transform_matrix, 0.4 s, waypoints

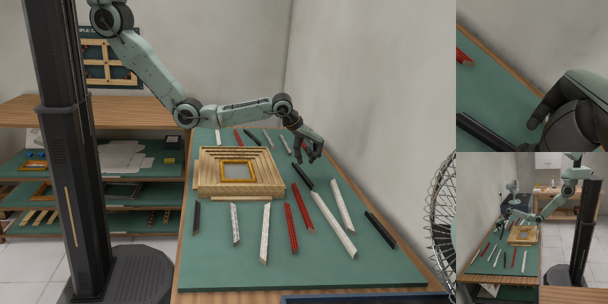R 793 -106 94, 2 1 -100, 100 7 2, 11, tips 19 35 149, 20 78 150, 8 52 90, -13 48 80. Base. Camera 374 -1217 614, 9 91 -40, 100 -8 4
matrix: -0.069 0.997 0.022 0.793 0.998 0.069 0.005 -0.106 0.004 0.023 -1.000 0.094; gripper: 0.011; thumb: 0.019 0.035 0.149; index: 0.020 0.078 0.150; middle: 0.008 0.052 0.090; ring: -0.013 0.048 0.080
base: 0.000 0.000 0.000

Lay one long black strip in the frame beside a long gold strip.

matrix: -0.067 0.997 0.033 0.791 0.998 0.067 0.004 -0.103 0.001 0.033 -0.999 0.038; index: 0.021 0.077 0.150
